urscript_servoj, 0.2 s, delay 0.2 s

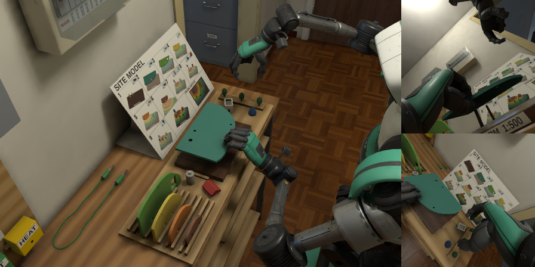R joints 74 61 -48 113 71 -81 25, 523 -213 215, -1 0 -100, 94 35 -1, 60, tips 15 9 124, 24 84 126, 6 85 125, -10 40 66, -22 39 60. L joints 55 22 -96 96 -76 -90 105, 522 -21 106, 99 0 -11, -11 5 -99, 2, tips 15 -21 126, 20 -39 110, 5 -39 109, -10 -40 108, -20 -39 93. Torso joints 231. Base. Camera 190 780 973, 33 -63 -70, -90 -43 -4
servoj([1.2960, 1.0593, -0.8373, 1.9740, 1.2429, -1.4078, 0.4367]) # right
rq_move(95) # right
set_thumb([0.015, 0.009, 0.124]) # right
set_index([0.024, 0.084, 0.126]) # right
set_middle([0.006, 0.085, 0.125]) # right
set_ring([-0.010, 0.040, 0.066]) # right
set_little([-0.022, 0.039, 0.060]) # right
servoj([0.9563, 0.3848, -1.6768, 1.6691, -1.3225, -1.5659, 1.8362]) # left
rq_move(249) # left
set_thumb([0.015, -0.021, 0.126]) # left
set_index([0.020, -0.039, 0.110]) # left
set_middle([0.005, -0.039, 0.109]) # left
set_ring([-0.010, -0.040, 0.108]) # left
set_little([-0.020, -0.039, 0.093]) # left
set_torso([0.231])
set_base([0.000, 0.000, 0.0000])

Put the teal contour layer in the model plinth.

set_thumb([0.014, 0.009, 0.124]) # right
set_little([-0.021, 0.039, 0.060]) # right
servoj([0.9377, 0.3800, -1.6715, 1.6535, -1.3056, -1.5565, 1.8518]) # left
rq_move(255) # left
set_thumb([0.017, -0.046, 0.121]) # left
set_index([0.019, -0.030, 0.102]) # left
set_middle([0.006, -0.032, 0.103]) # left
set_ring([-0.010, -0.040, 0.109]) # left
set_little([-0.019, -0.039, 0.094]) # left
set_base([0.000, 0.000, -0.0001])
